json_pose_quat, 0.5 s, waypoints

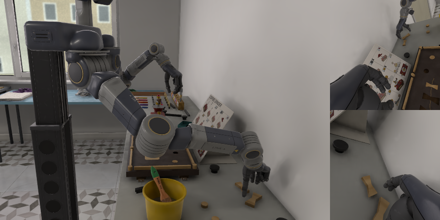R 640 -233 52, 0 2 -100, 69 72 1, 92, tips 15 -7 124, 24 100 126, 7 100 125, -10 40 66, -21 39 60. L 407 265 311, 1 0 -100, -77 64 -1, 21, tips 15 -29 124, 24 -65 126, 7 -65 126, -10 -40 66, -21 -39 60. Base. Camera 243 -1007 555, 10 96 -26, 100 -9 2
{"right": {"position": [0.640, -0.233, 0.052], "rotation": [0.003, -0.371, -0.929, -0.009], "gripper": 0.092, "thumb": [0.015, -0.007, 0.124], "index": [0.024, 0.100, 0.126], "middle": [0.007, 0.100, 0.125], "ring": [-0.010, 0.040, 0.066], "little": [-0.021, 0.039, 0.060]}, "left": {"position": [0.407, 0.265, 0.311], "rotation": [0.002, -0.422, 0.906, -0.002], "gripper": 0.021, "thumb": [0.015, -0.029, 0.124], "index": [0.024, -0.065, 0.126], "middle": [0.007, -0.065, 0.126], "ring": [-0.010, -0.040, 0.066], "little": [-0.021, -0.039, 0.060]}, "base": [0.000, 0.000, 0.000]}

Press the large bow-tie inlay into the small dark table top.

{"right": {"position": [0.653, -0.247, 0.046], "rotation": [0.000, -0.383, -0.924, -0.003], "index": [0.024, 0.101, 0.126], "little": [-0.022, 0.040, 0.059]}, "left": {"position": [0.406, 0.265, 0.311], "thumb": [0.015, -0.029, 0.125], "index": [0.023, -0.064, 0.126]}}
